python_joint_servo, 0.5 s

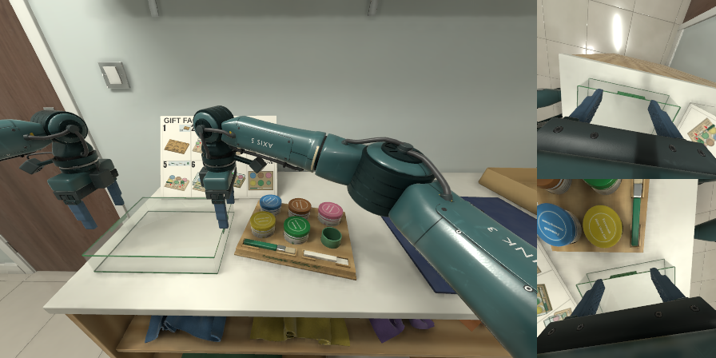R joints 99 -9 -85 58 -84 98 157, 480 106 107, 1 0 -100, -100 -2 -1, 80. L joints 121 62 -118 85 -76 92 109, 480 412 100, -1 0 -100, 100 -1 -1, 80. Torso joints 246. Base. Camera 120 0 399, 87 1 -49, 1 -100 0
right.servo_j([1.734, -0.157, -1.483, 1.016, -1.472, 1.707, 2.738])
right.gripper.move(0.080)
left.servo_j([2.114, 1.078, -2.061, 1.480, -1.324, 1.602, 1.901])
left.gripper.move(0.080)
torso.move(0.246)
base.move(0.000, 0.000, 0.000)

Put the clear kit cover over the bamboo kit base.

right.servo_j([1.710, -0.169, -1.502, 0.980, -1.488, 1.684, 2.727])
left.servo_j([2.078, 1.056, -2.063, 1.434, -1.326, 1.574, 1.874])
